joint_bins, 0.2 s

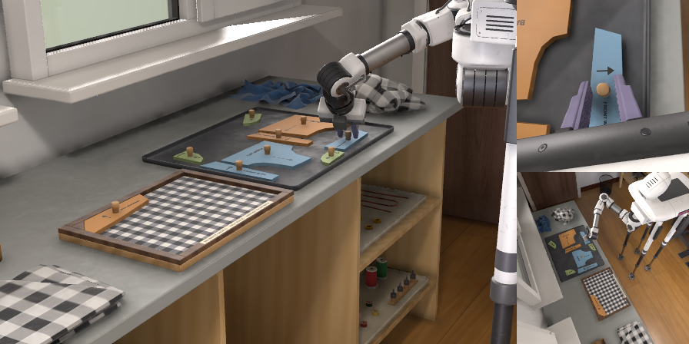R joints 69 104 -106 127 -118 97 135, 653 -198 34, 17 -62 -76, -97 -26 0, 28. Torso joints 535. Base. Camera -329 1658 670, 53 -78 -33, -83 -55 -3

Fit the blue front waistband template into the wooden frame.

128 128 128 128 128 127 127 1 128 128 128 128
